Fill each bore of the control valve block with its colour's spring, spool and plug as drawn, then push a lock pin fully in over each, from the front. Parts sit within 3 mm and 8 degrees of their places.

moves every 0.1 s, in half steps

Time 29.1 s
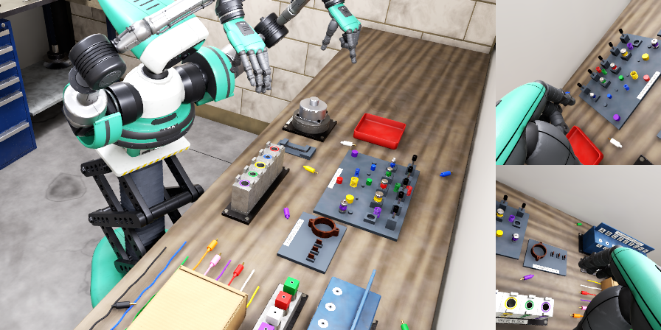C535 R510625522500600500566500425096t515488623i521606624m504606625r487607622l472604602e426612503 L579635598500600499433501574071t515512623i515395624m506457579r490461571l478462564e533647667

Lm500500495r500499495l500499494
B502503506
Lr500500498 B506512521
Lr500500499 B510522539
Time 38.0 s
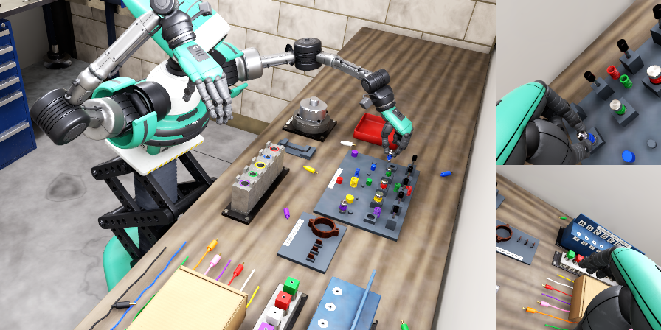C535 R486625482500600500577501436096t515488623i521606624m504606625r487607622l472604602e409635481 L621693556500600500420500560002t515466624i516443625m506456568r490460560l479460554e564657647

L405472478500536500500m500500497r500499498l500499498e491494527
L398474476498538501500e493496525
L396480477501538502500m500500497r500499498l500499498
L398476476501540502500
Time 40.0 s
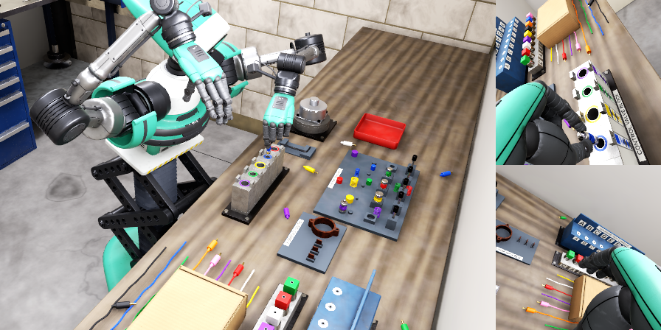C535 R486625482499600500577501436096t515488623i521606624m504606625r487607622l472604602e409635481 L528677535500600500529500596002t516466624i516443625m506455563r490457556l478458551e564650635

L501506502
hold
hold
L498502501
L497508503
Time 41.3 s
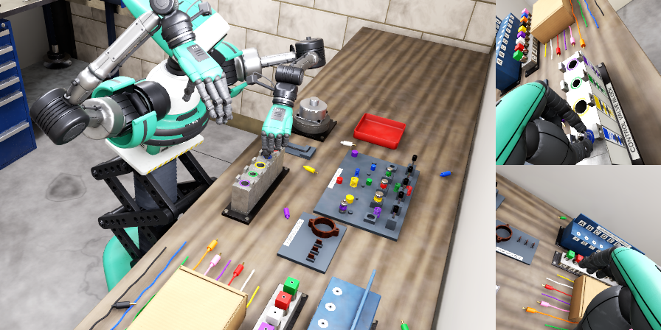C535 R486625482500600500577501436096t515488623i521606624m504606625r487607622l472604602e409635481 L528686535500600499529501596002t516466624i516443625m506455563r490457556l478458551e564653637

Lt501492498i501507498
L498498501t500497499i500503499
Lt500501500i500499500e499492503
L500498500t500501500i500499500
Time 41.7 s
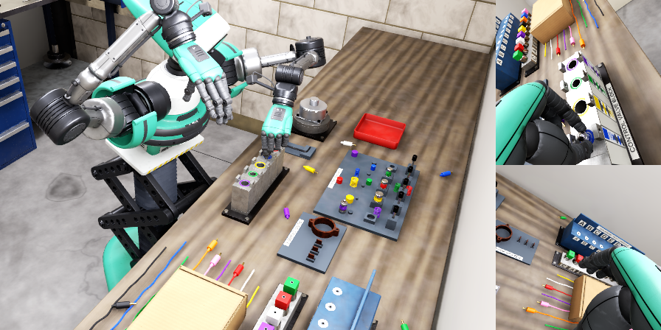C535 R487625482500600500577501436096t515488623i521606624m504606625r487607622l472604602e409635481 L528686535500600500529500596004t515468624i516442625m506455563r490457556l478458551e564653637

Lt500502500i500498500
Lt501502500i500498500
Lt500505500i499494500m500500502r500501501l500501501
Lt500503500i499494500m500499504r500503503l500500503
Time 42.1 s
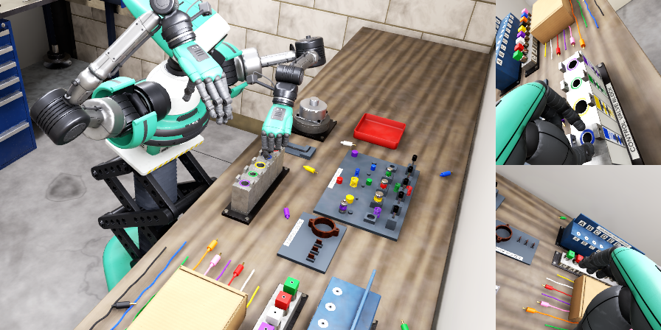C535 R486625482500600500577501436096t515488623i521606624m504606625r487607622l472604602e409635481 L528686535500600500529500596009t516470624i516439625m506455563r490458556l478458551e564652637

Lm500501505r500502506l500501504
Lm500502508r500501504l501502506
L500496500i500499500m500502505r500500503
L505476502500498500500m500501504r500500502l500500502
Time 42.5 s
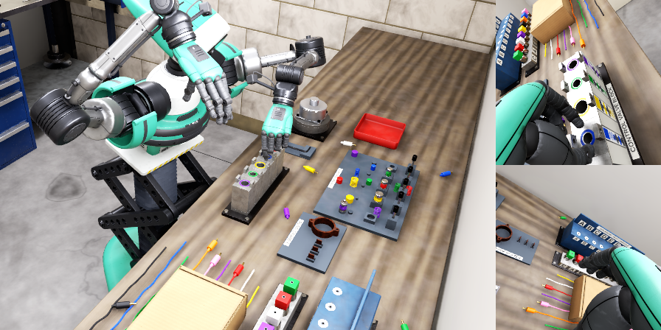C535 R486625482500600500577501436096t515488623i521606624m504606625r487607622l472604602e409635481 L528685535500600500529500596012t515472624i515434625m507457571r490460562l478460558e564652637

L519458503500496500500m500500502r500500502l500500502
L553464509500486500500m500500502r500500502
L583482514500474500500m500500502r500500502
L595502516500468500500r500500502l501501501
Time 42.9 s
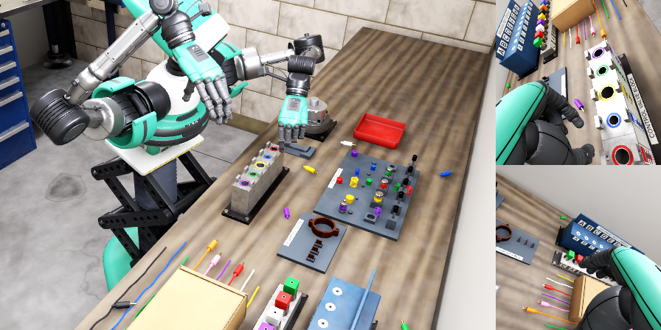C535 R486625482500600500577501436096t515488623i521606624m504606625r487607622l472604602e409635481 L540679537500600499516501599012t515472624i515434626m507457574r490460565l478460559e564652640

L588514516500468500500e496506534
L581520515502464499500
L579520514502460499500
L583524514500460500500
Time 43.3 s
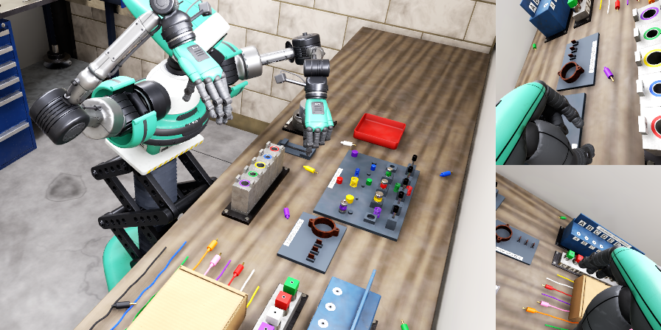C535 R486625482500600500577501436096t515488623i521606624m504606625r487607622l472604602e409635481 L558684540500600500490500599012t515472624i515434626m507457574r490460566l479461560e563653646

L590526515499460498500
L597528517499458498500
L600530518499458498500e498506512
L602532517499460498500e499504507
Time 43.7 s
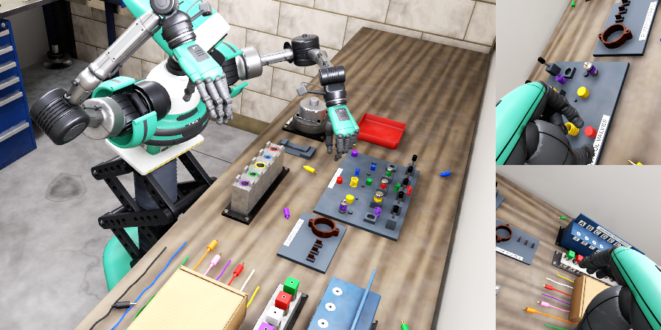C535 R487625482500600500577501436096t515488623i521606624m504606625r487607622l472604602e409635481 L578690544500600499461501592012t515472624i515434626m507457574r490460566l479461560e562656650

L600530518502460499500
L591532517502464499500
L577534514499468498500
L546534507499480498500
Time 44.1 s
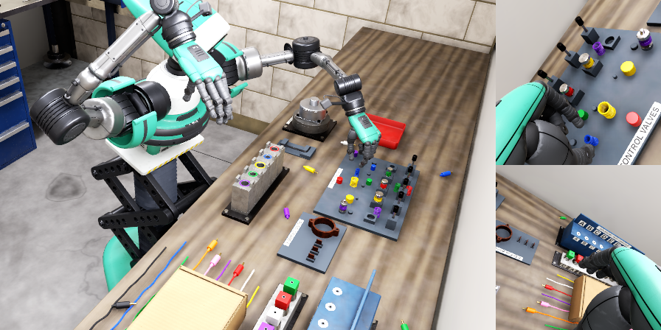C535 R487625482500600500577501436096t515488623i521606624m504606625r487607622l472604602e409635481 L596697547500600499439500579012t515472624i515434626m507457574r490460566l479461560e563658650

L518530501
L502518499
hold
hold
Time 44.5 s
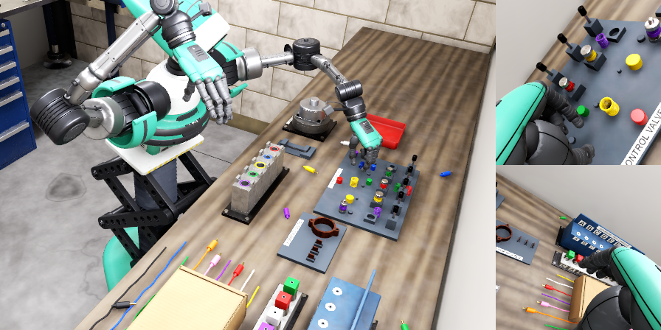C535 R486625482500600500577501436096t515488623i521606624m504606625r487607622l472604602e409635481 L597700547500600500438500579012t515472624i515434626m507457574r490460566l479461560e563659649

hold
hold
L501498502507496495500
L501498504513492490500
L500498506519488484500
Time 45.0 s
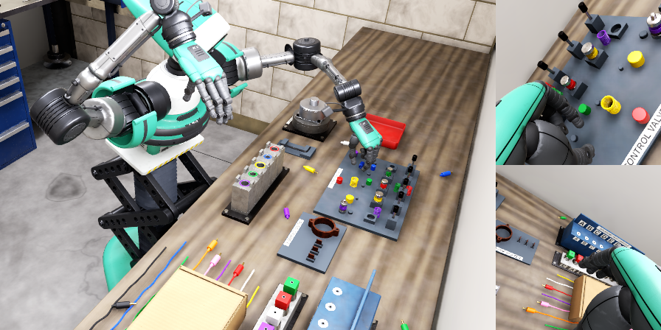C535 R487625482500600500577501436096t515488623i521606624m504606625r487607622l472604602e409635481 L598700547503600504436499577012t515472624i515434626m507457574r490460566l479461560e563658648

L501498508525486481500
L503496507528484478500e503474464
L506498509528484478500e502470456
L506498509528484478500
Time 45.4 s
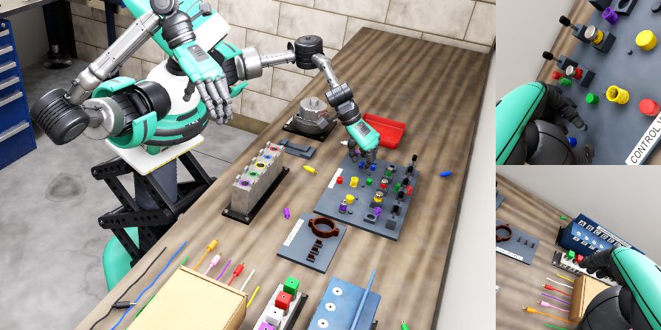C535 R486625482499600500577501436096t515488623i521606624m504606625r487607622l472604602e409635481 L599700550516596523427496569012t515472624i515434626m507457574r490460566l479461560e564654641

L504498509528484478500
L504500509528484478500
L506500509528482478500
L506500509528482478500
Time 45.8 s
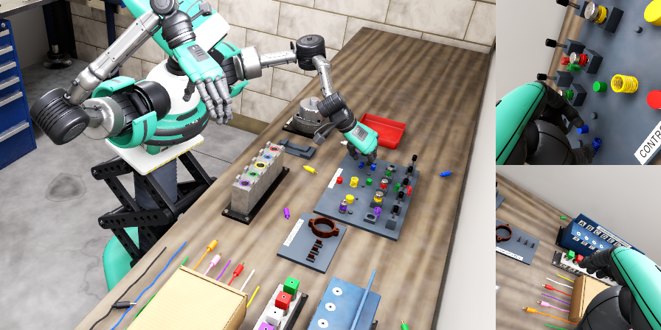C535 R486625482500600500577501436096t515488623i521606624m504606625r487607622l472604602e409635481 L600699552525588541420495560012t515472624i515434626m507457574r490460566l479461560e564650631

L503500507528484478500
L503500507529484480500
L505502507529484480500
L506506509525486481500e491492452
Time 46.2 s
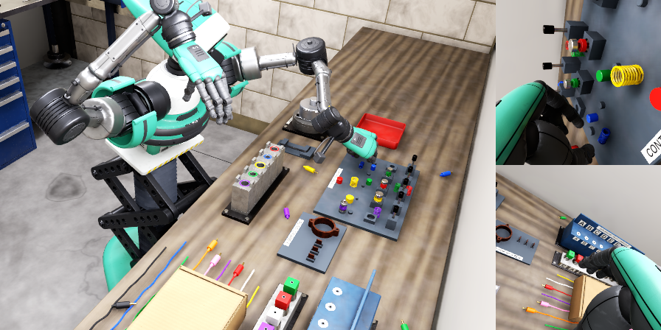C535 R486625482500600500577501436096t515488623i521606624m504606625r487607622l472604602e409635481 L602699555531571563412497547012t515472624i515434626m507457574r490460566l479461560e563649620

L505512507521488483500
L502518506513492488500
L501522504
L499516503
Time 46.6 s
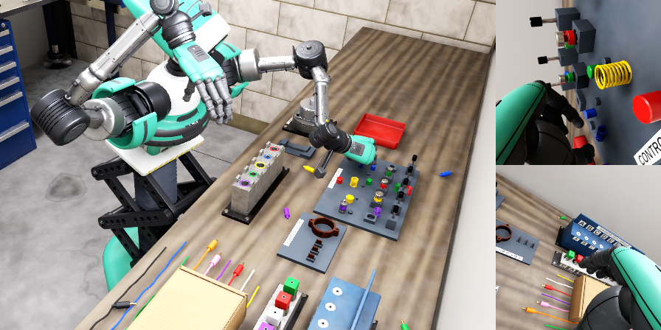C535 R487625482500600500577501436096t515488623i521606624m504606625r487607622l472604602e409635481 L602702556533561572409501541012t515472624i515434626m507457574r490460566l479461560e562650614

L501508502
hold
L500500500
L498500501
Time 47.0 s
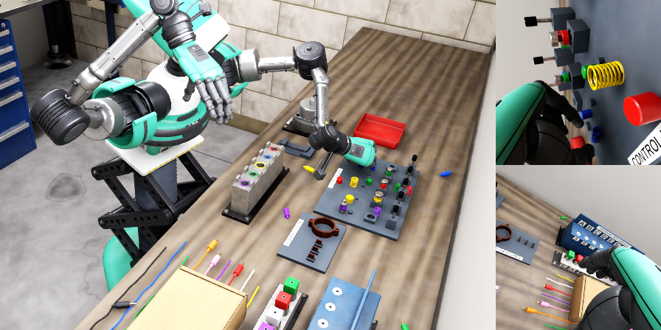C535 R486625482500600500577501436096t515488623i521606624m504606625r487607622l472604602e409635481 L602703556533561572409500541012t515472624i515434626m507457574r490460566l479461560e562650614

L498510501499498503500
L500522500
L499524498
L500520500
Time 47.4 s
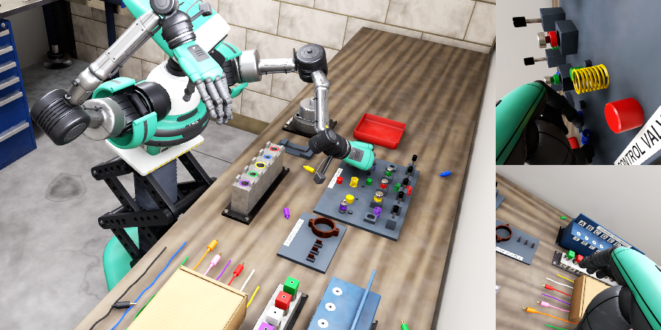C535 R487625482500600500577501436096t515488623i521606624m504606625r487607622l472604602e409635481 L602707556531562572408499540012t515472624i515434626m507457574r490460566l479461560e563652614

L500510500
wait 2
Lt500501500
Lt500498500i500503500
L501500502t500496500i500505500
